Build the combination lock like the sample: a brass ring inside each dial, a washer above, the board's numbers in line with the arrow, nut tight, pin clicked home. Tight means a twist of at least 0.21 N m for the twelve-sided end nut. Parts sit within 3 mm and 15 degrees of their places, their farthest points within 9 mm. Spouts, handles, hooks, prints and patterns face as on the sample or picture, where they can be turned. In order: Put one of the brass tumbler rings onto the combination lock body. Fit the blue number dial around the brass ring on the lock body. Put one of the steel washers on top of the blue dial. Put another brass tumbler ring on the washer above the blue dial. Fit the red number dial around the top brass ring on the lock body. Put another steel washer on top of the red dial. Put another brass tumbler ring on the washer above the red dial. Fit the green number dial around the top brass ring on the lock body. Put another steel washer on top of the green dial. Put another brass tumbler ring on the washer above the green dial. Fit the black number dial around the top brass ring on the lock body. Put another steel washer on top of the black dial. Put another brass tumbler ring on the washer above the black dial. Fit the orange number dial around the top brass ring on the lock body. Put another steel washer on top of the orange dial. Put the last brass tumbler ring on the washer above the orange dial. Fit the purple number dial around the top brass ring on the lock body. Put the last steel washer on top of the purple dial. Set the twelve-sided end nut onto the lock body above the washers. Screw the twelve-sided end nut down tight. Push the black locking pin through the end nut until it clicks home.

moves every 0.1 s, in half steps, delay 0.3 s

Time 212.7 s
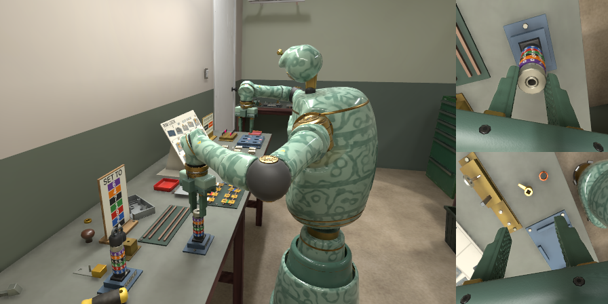C518 R527597630500600500589500454050e594550653 L482616448499600500560500420030e526563390

L501502497500614500500
L499502498502614499500
L500502500500616500500
L502502499500616500500
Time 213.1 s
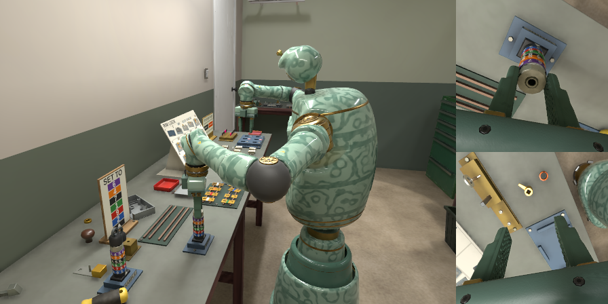C518 R527597630500600499589500454050e594550653 L482616448499600500482500402030e526564390

L502502499500614500500
L502502499502614499500
L500502500500592500500
L500502500500548500500
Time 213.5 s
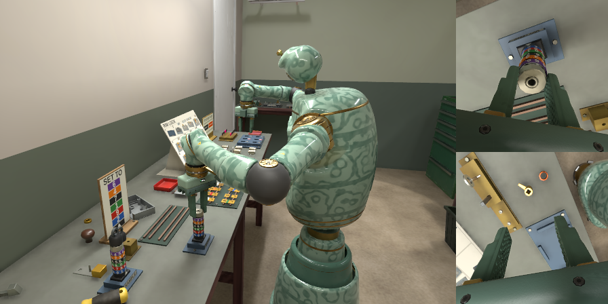C518 R527597630500600499589499453050e594550653 L482616448499600500411499455030e526565390

hold
hold
L502502499500498500511
hold
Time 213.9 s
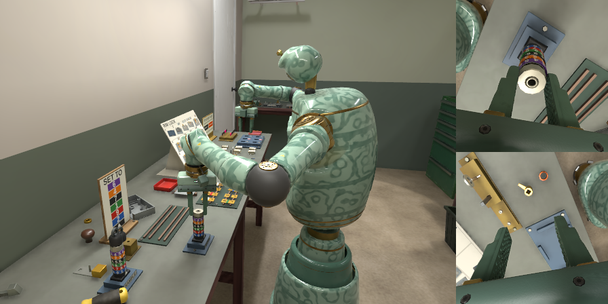C518 R527597630500600500589500454050e594550653 L482616448500600500400500495030e526566390

hold
L500498500
L500498500500492500500
L500498500500454500500
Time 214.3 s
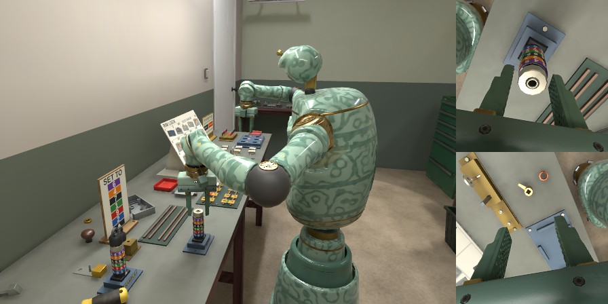C518 R527597630500600500589499454050e594550653 L482616448500600500400500495041e526566390

L500498500500414500500
L500498500499390498500
L500498500499386498500e499484498
L502498499500386500500
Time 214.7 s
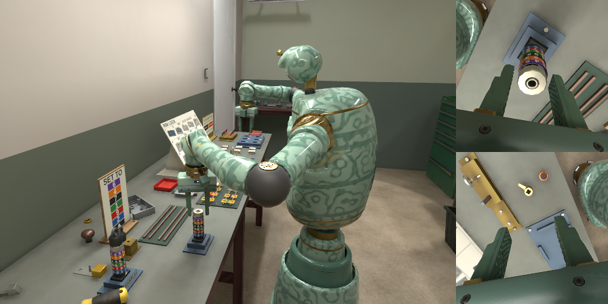C518 R527597630500600500589500454050e594550653 L482616448500600500407500464041e526566390

L502498499500386500500
L502500499500384500500
L500500500497384499500
L500498500497386499500
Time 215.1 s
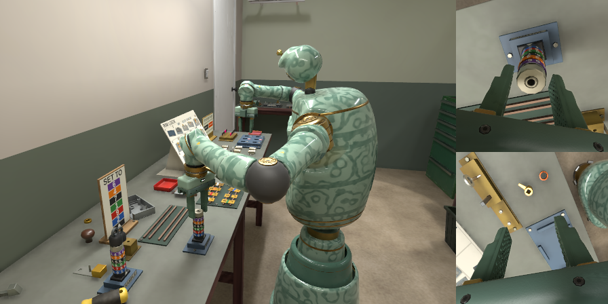C518 R527597630500600500589500454050e594550653 L482616448500600500462500408041e526563390

L500498500500386500500
L500500500500384500500
L500500500500384500500
L500498500499386498500
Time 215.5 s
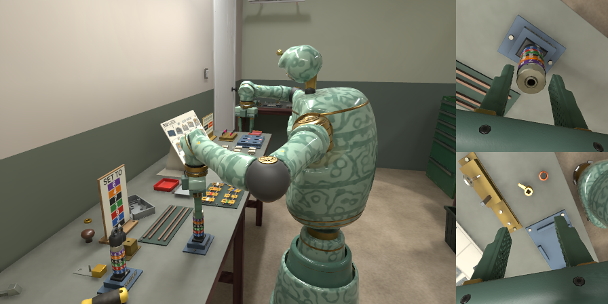C518 R527597630500600500589499454050e594550653 L482616448500600500533500405041e526563390

L502498499499386498500
L502500499499386498500
L502500499498386501500
L500500500497384499500
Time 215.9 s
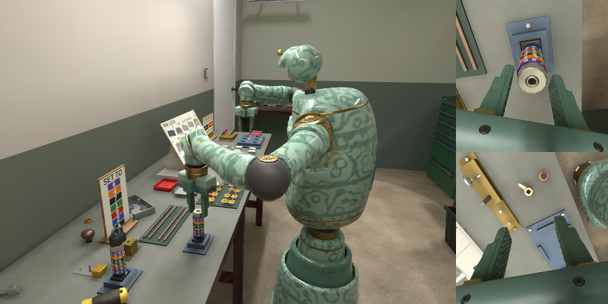C518 R527597630500600500589500454050e594550653 L482616448500600500592500460041e526562390

L500498500499384498500
L500498500500386500500
L502500499500386500500
L503500501500386500500
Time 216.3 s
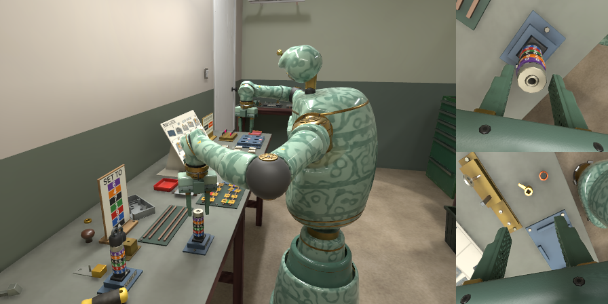C518 R527597630500600500589500454050e594550653 L482616448500600500587500549041e525561390

L500498500500384500500e500488500
L500498500499384498500
L500498500499384498500
L503500501499386498500
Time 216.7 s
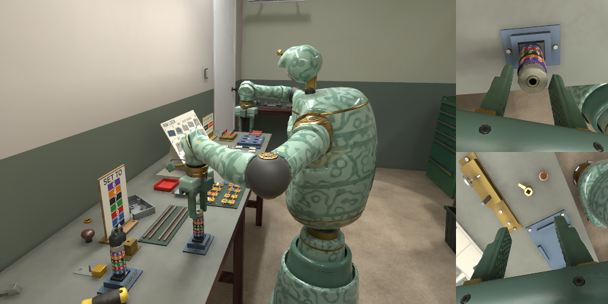C518 R527597630500600500589500454050e594550653 L482616448500600500523500597041e526560390

L500500500500386500500
L500500500500386500500
L502500499500392500500
L502498499500430500500
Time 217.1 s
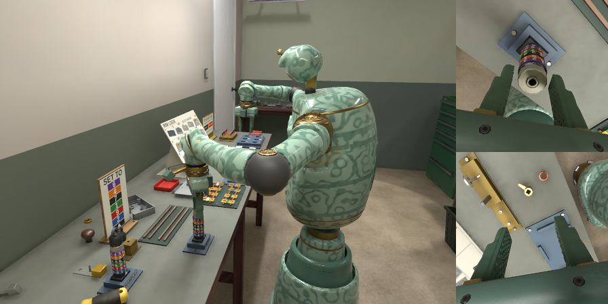C518 R527597630500600500589499454050e594550653 L482616448500600500445500583041e525559390

hold
L500498500500496500500
hold
hold
